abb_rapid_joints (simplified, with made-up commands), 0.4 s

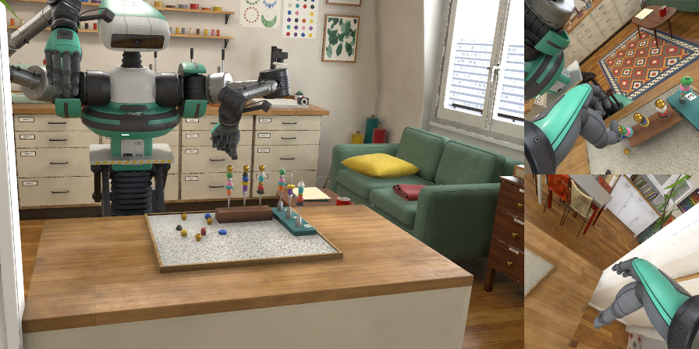R joints 111 40 -69 87 -107 96 -138, 575 -176 423, 0 0 -100, 100 0 0, 96, tips 15 -12 123, 21 106 124, 4 106 125, -13 107 122, -28 104 102. L joints 113 54 -107 100 123 -114 -133, 389 264 198, 0 6 -100, 100 -4 0, 15, tips 17 -25 107, 17 -68 108, 7 -43 74, -10 -40 66, -22 -39 59. Torso joints 285. Base. Camera 1923 -144 563, -92 30 -25, 30 95 5
T_ROB_R: MoveAbsJ [111.2,40.5,-68.8,86.6,-106.5,96.1,-137.7], v10, fine, tool0;
T_ROB_R: g_MoveTo 96.0;
T_ROB_R: Set_thumb [14.9,-12.0,123.1];
T_ROB_R: Set_index [21.1,105.7,124.2];
T_ROB_R: Set_middle [3.9,106.3,125.3];
T_ROB_R: Set_ring [-12.5,106.7,121.6];
T_ROB_R: Set_little [-28.2,104.4,102.2];
T_ROB_L: MoveAbsJ [112.6,54.1,-107.1,100.4,122.9,-114.3,-132.7], v10, fine, tool0;
T_ROB_L: g_MoveTo 15.5;
T_ROB_L: Set_thumb [17.2,-25.4,106.6];
T_ROB_L: Set_index [17.3,-68.3,107.5];
T_ROB_L: Set_middle [6.6,-43.4,74.3];
T_ROB_L: Set_ring [-9.6,-40.2,65.6];
T_ROB_L: Set_little [-21.7,-39.2,59.1];
Set_torso [284.6];
Set_base [0.0,0.0,0.0];

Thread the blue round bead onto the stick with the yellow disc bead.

T_ROB_R: MoveAbsJ [111.1,40.4,-68.8,86.7,-106.6,95.9,-137.6], v10, fine, tool0;
T_ROB_L: MoveAbsJ [112.5,39.8,-115.3,104.5,115.9,-106.9,-152.7], v300, fine, tool0;
T_ROB_L: Set_thumb [17.0,-25.8,106.6];
T_ROB_L: Set_index [17.3,-68.4,107.5];
T_ROB_L: Set_middle [6.6,-43.3,73.8];
T_ROB_L: Set_ring [-9.6,-40.2,65.4];
T_ROB_L: Set_little [-21.5,-39.7,58.7];
Set_torso [286.3];
Set_base [0.1,0.0,0.0];
